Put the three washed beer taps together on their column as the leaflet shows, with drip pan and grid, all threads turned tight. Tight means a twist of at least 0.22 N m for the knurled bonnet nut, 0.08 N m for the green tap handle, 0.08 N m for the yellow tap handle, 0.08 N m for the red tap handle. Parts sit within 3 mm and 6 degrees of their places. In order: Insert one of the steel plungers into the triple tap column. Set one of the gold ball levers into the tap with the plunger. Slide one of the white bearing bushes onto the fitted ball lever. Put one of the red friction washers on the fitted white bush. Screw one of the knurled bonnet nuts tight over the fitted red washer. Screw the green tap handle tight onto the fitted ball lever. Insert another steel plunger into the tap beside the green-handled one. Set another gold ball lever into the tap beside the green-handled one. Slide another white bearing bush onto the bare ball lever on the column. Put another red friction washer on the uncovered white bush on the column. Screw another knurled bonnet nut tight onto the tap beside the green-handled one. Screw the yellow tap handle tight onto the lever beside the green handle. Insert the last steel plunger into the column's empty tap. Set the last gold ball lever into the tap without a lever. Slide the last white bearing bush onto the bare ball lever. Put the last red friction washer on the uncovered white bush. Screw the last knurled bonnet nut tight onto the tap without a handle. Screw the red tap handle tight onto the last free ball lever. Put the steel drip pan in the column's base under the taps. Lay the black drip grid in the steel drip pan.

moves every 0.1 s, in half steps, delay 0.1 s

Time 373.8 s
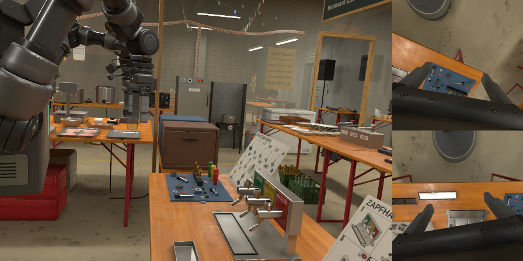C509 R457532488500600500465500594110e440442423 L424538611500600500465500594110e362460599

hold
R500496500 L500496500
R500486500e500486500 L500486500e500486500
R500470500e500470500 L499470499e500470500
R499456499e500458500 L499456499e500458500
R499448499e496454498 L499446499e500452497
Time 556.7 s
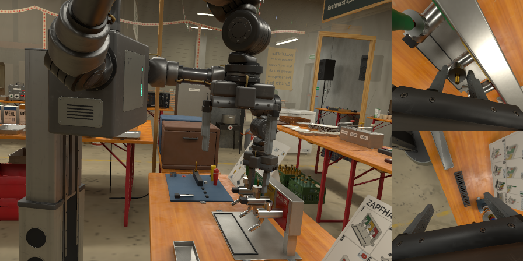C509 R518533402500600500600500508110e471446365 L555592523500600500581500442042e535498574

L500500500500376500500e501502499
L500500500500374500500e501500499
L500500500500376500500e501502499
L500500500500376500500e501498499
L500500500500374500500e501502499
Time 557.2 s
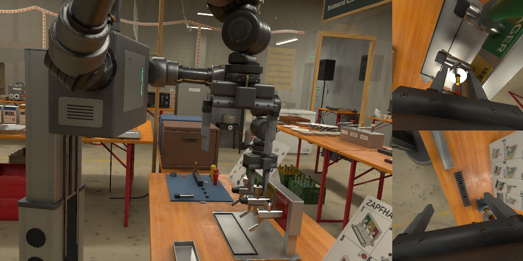C509 R518533402500600500600500508110e470446365 L555591523500600500588500547042e535497574

L497500500500384500500
L500498500500424500500
L500502503500470500492
hold
hold
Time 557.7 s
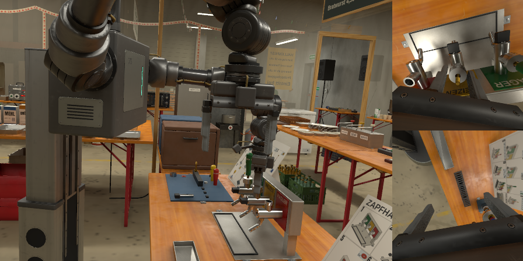C509 R518533402500600500600500508110e471446365 L555591523500600500529500596040e535499575

L499500499500502500492
hold
hold
L499500499500508500500
L499500499500548500500
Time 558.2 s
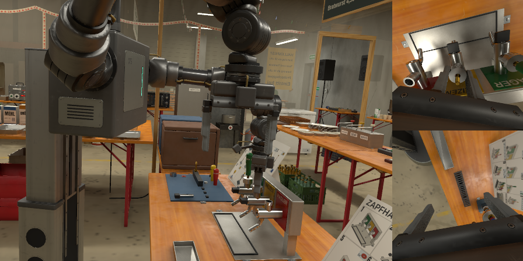C509 R518533402500600500600500508110e471446365 L555591523500600500530500596034e535499575

L500500500500594500500e503474492
L500500500500620500500
L500500500500622500500
L500500500500622500500
L500500500500622500500e500472489
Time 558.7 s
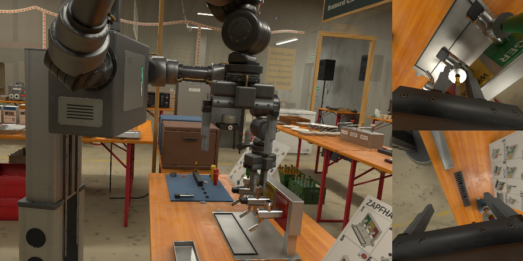C509 R518533402500600500600500508110e471446365 L555592523500600500588500547033e535494573

L500500500500624500500
L500500500500624500500
L500500500500624500500e499470484
L500500500500624500500
L500500500500622500500e499486487
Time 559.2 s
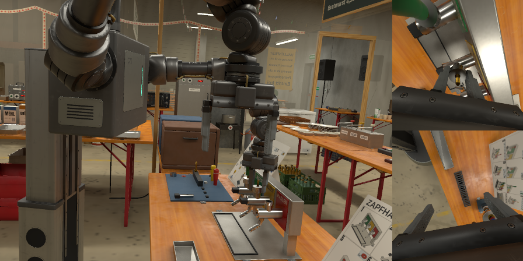C509 R518533402500600500600500508110e471446365 L555592523500600500581500442033e535487570

L500500500500622500500e499494493
L500500500500624500500e500500500
L500500500500624500500e500502500
L500500500500624500500e500500497
L500500500500622500500e500500500
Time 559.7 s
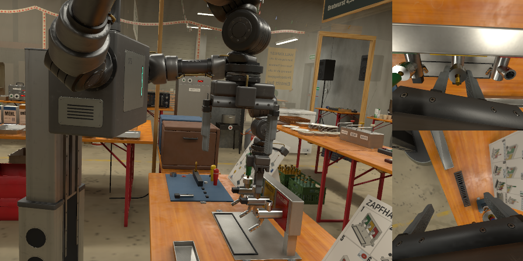C509 R518533402500600500600500508110e470446365 L555592523500600500485500401033e535485568

L500500500500624500500e500498497
L500500500500624500500e500500500
L500500500500624500500e500500500
L500500500500624500500e500500500
L500500500500624500500e500500500
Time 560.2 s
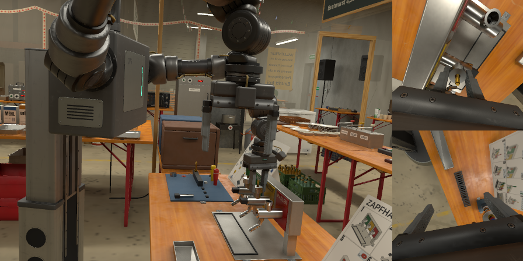C509 R518533402500600500600500508110e470446365 L555592523500600500405500469033e535485568

L500500500500616500500e500498497
L500500500500574500500
L500500500500528500500
hold
hold
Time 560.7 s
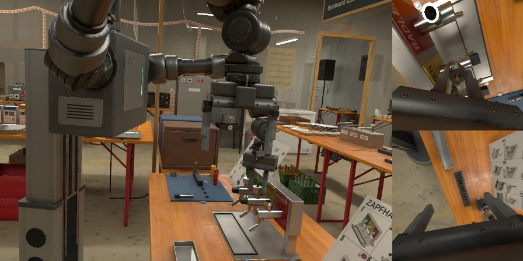C509 R518533402500600500600500508110e471446365 L555592523500600500410500544033e535485568

L500500500500500500510
L500500500500500500509
hold
hold
L500500500500492500500
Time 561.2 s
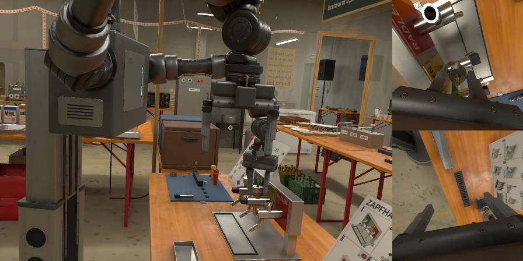C509 R518533402500600500600500508110e471446365 L555592523500600500410500545042e535484568

L500500500500450500500
L500500500500406500500
L499500501500382500500
L500500500501378499500
L500500500501376499500
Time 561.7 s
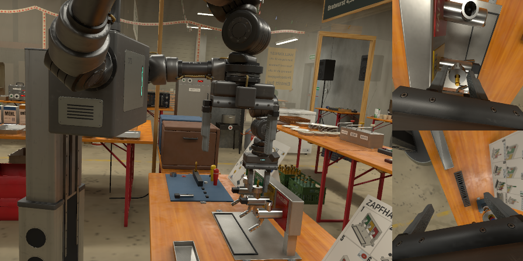C509 R518533402500600500600500508110e471446365 L555592523500600500402500480042e535489570

L500500500500376500500
L500500500500376500500
L499500501500378500500e501522510
L500500500500378500500
L500500500501376499500e499510501
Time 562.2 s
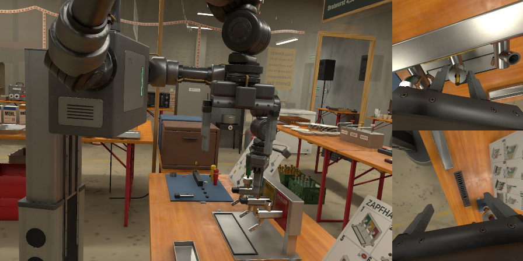C509 R518533402500600500600500508110e470446365 L555592523500600500474500403042e535496573

Re500496500 L500500500501376499500e500504500
L500500500500376500500e501496499
L499502501500378500500
L501494499500378500500e501496499
L499502501500378500500e501500499
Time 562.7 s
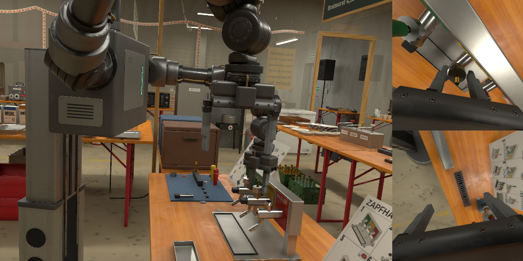C509 R518533402500600500600500508110e471446366 L555592523500600500575500434042e535498574

L500498500500378500500e501494499
L499500501500376500500e501504501
L500500500500374500500e500498500
L500502500500374500500e499502501
L500500500500376500500e501500499
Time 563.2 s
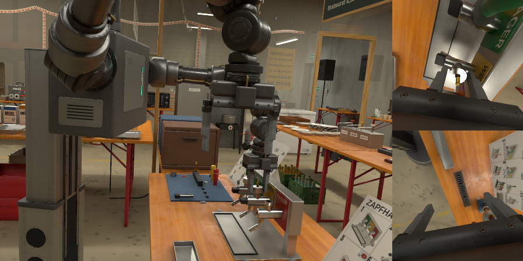C509 R518533402500600500600500508110e470446366 L555592523500600500592500538042e535498574

L500500500500378500500e499500501
L500498500500386500500
L500498500500426500500
L499500501500468500492
hold
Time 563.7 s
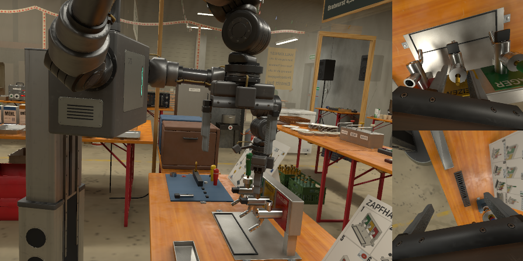C509 R518533402500600500600500508110e470446366 L555592523500600500529500596042e535499575

hold
L500500500500502500492
hold
hold
L500500500500508500500
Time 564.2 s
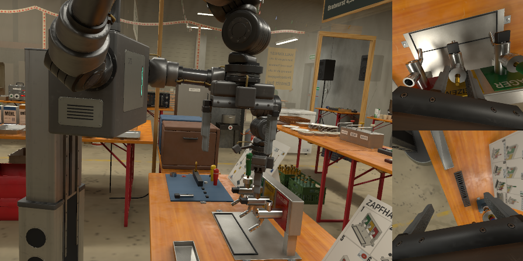C509 R518533402500600500600500508110e470446366 L555592523500600500529500596034e535499575

L500500500500550500500
L500500500500594500500e503476492
L500500500500618500500
L500502500500624500500
L500500500500624500500e500472489
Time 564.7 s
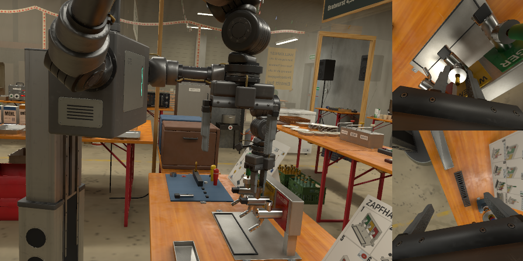C509 R518533402500600500600500508110e470446366 L555592523500600500582500557034e535496574

L500500500500624500500
L500500500500622500500
L500500500500624500500e499470479
L500500500500622500500
L500500500500626500500
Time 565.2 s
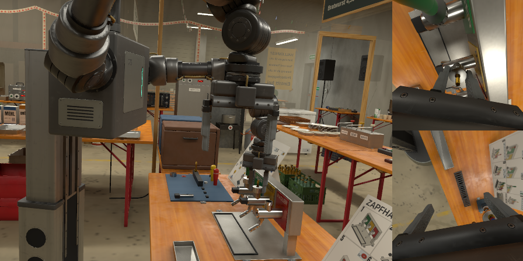C509 R518533402500600500600500508110e470446366 L555592523500600500588500452034e535489570

L500500500500624500500e499488490
L500500500500622500500e500500497
L500500500500622500500e500498497
L500500500500622500500e500502500
L500500500500624500500
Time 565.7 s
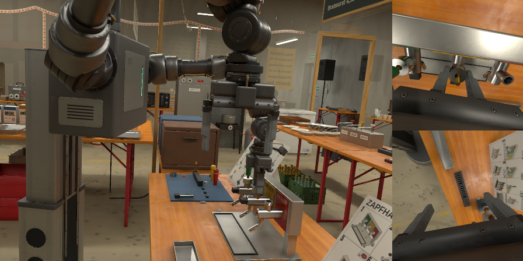C509 R518533402500600500600500508110e470446366 L555592523500600500496500400034e535485568

L500500500500624500500e500500500
L500500500500626500500e501504504
L500500500500624500500e501504501
L500500500500624500500e500500500
L500500500500624500500
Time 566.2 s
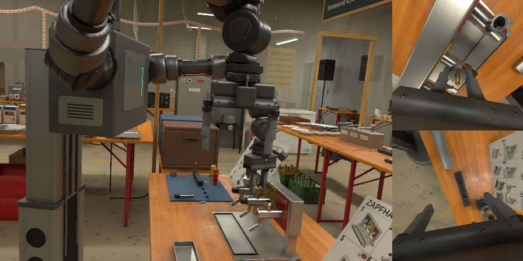C509 R518533402500600500600500508110e471446366 L555592523500600500409500459034e535486568

L500500500500624500500e500502503
L500500500500616500500
L500500500500574500500
L500500500500530500500
hold
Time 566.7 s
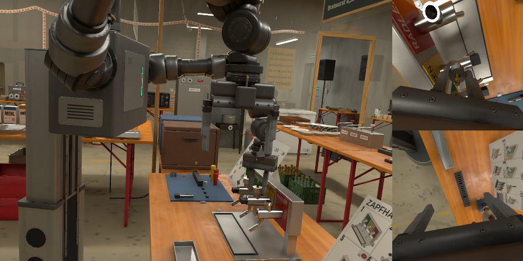C509 R518533402500600500600500508110e470446366 L555592523500600500410500544034e535485567

hold
L500500500500500500510
L500500500500500500508
hold
hold
L499500499500492500500
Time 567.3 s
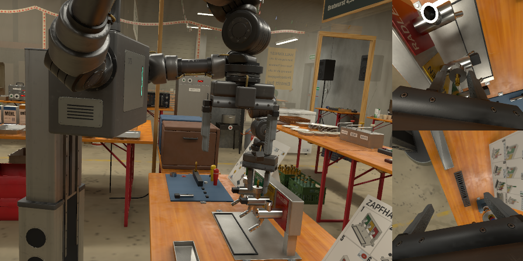C509 R518533402500600500600500508110e470446366 L555592523500600500411500545042e535484567

L500500500500450500500
L500500500500406500500
L499500501500382500500
L500500500500376500500
L501500501500376500500
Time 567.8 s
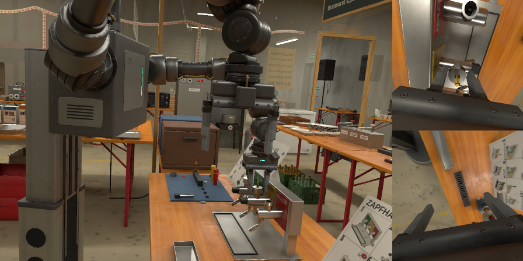C509 R518533402500600500600500508110e470446366 L555592523500600500402500480042e535488570

L500500500500376500500
L499500501500378500500
Re499500499 L500502500501378499500e500522508
L500502500501376499500
L500500500500376500500e500516506
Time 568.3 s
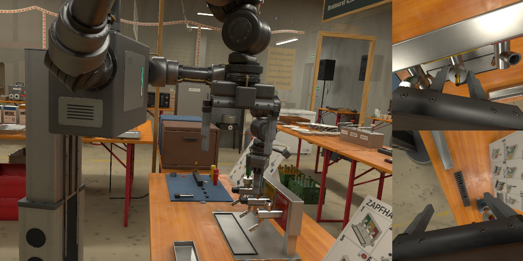C509 R518533402500600500600500508110e470446366 L555592523500600500474500403042e535496573

L500500500500376500500e497506506
L500500500500378500500e501500499
L500500500500378500500e501500499
L500498500500376500500e501500499
L500498500500376500500e501496499
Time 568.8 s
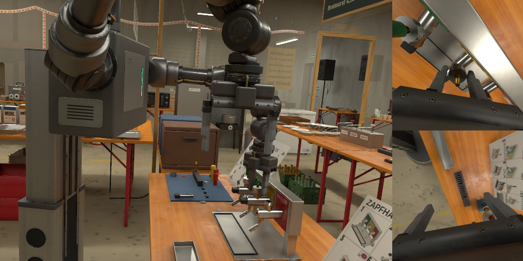C509 R518533402500600500600500508110e470446366 L555592523500600500575500434042e535498574

L499500501500378500500e500502503
L499500501500376500500e500502503
L500498500500376500500e501500499
L500500500500376500500e503496494
L500502500500376500500e501504499
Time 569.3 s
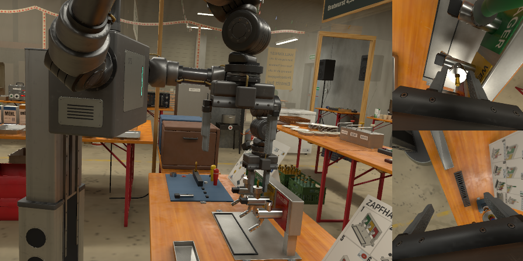C509 R518533402500600500600500508110e470446366 L555592523500600500593500537042e535498574

L500500500500376500500e499498501
L499500501500384500500
L500498500500426500500
L499502501500472500492
L500498500500496500500
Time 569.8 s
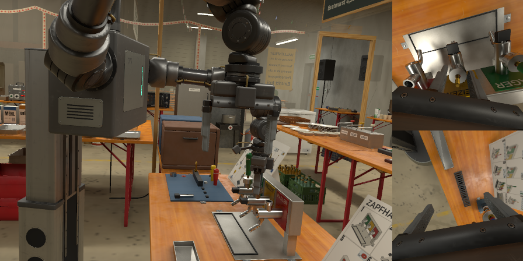C509 R518533402500600500600500508110e470446366 L555592523500600500530500595042e535499575

hold
L500500500500500500492
hold
hold
L500500500500508500500
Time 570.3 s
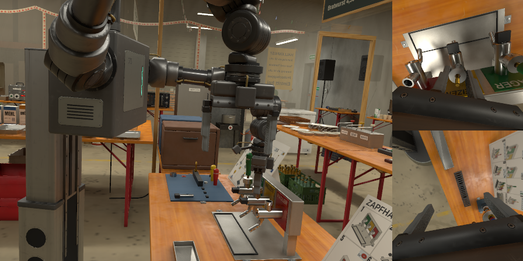C509 R518533402500600500600500508110e470446366 L555592523500600500529500596034e535500575

L500500500500550500500
L500500500500594500500e503476492
L500500500500618500500
L500500500500624500500
L500500500500622500500e499474484
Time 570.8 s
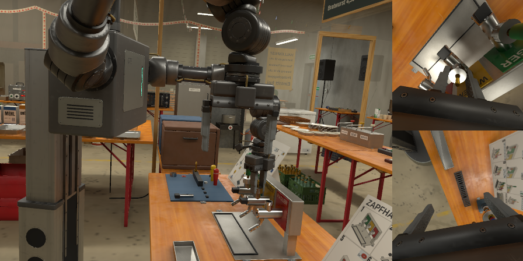C509 R518533402500600500600500508110e470446366 L555592523500600500582500557034e535496574

L500500500500624500500
L500500500500624500500
L500500500500626500500e499470484
L500500500500624500500
L500500500501622499500
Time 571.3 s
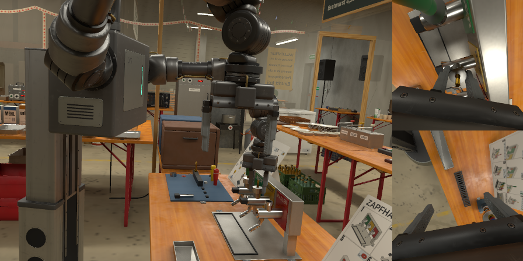C509 R518533402500600500600500508110e471446366 L555592523500600500588500452034e535489570

L500500500501622499500e499486490
L500500500500624500500e500502497
L500500500500626500500
L500500500500622500500e500500497
L500500500500624500500e500502500
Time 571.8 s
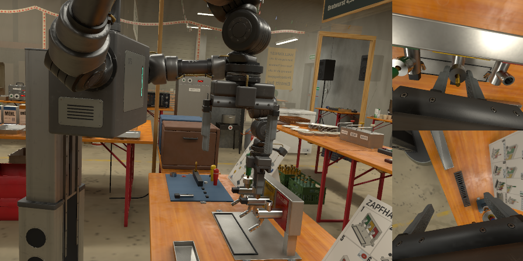C509 R518533402500600500600500508110e470446366 L555592523500600500496500400034e535486568

L500500500500624500500e500502500
L500500500500624500500e500502500
L500500500500624500500e500498497
L500500500500622500500e500500500
L500500500500624500500e500502497
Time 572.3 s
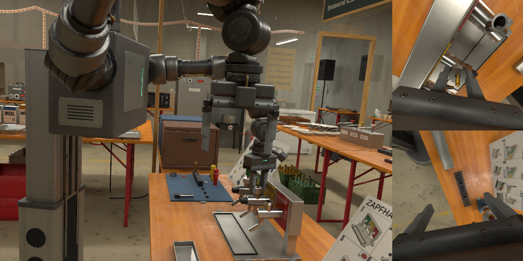C509 R518533402500600500600500508110e470446366 L555593523500600500409500459034e535486568

L500500500500624500500e500502497
L500500500500616500500e500498497
L500500500500576500500
L500500500500530500500
hold
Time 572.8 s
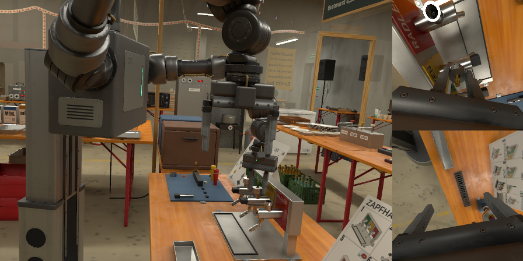C509 R518533402500600500600500508110e470446366 L555593523500600500410500543034e535485568

hold
L500500500500502500510
L500500500500502500508
hold
hold
hold
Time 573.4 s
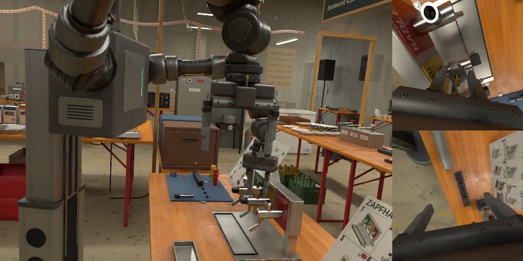C509 R518533402500600500600500508110e470446366 L555593523500600500410500544042e535485567

hold
L500490500
L500476500
L499456501
L498438507500496500500
L496422525500484500500
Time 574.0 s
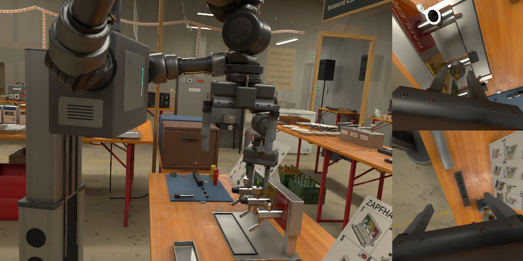C509 R518533402500600500600500508110e470446366 L555586523500600500410500544042e535482568

L496416548500472500500
L493408572500458500500
L491406590500446500500
L488418601500442500500
L485440607500442500500
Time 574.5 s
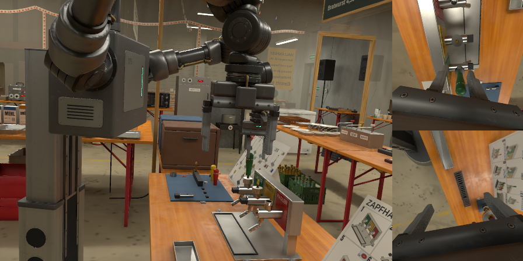C509 R518533402500600500600500508110e470446366 L553563539501600500401501511042e529467585

L479478615500440503500
L475512622500440503500
L472534628501440501500
L470542632500440500500e444534604
L469544631500442500500
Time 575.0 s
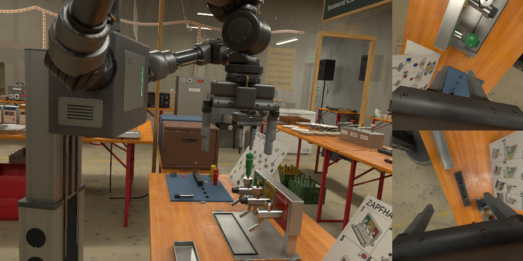C509 R518533402500600500600500508110e470446366 L547563570500600500409500459042e517467614

L467544629500442500500
L469544628501442501500
L469544631501440501500e424556582
L470544629501440499500
L469546631501440499500
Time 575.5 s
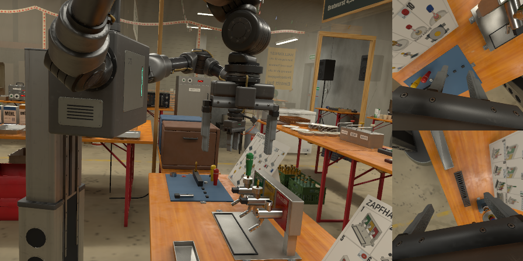C509 R518533402500600500600500508110e470446366 L540574604500600499442499418042e499478638

L471546631501442499500
L470546629501442501500
L472546628501442501500
L474548628501440499500e447540528
L476548629501440499500e457538521
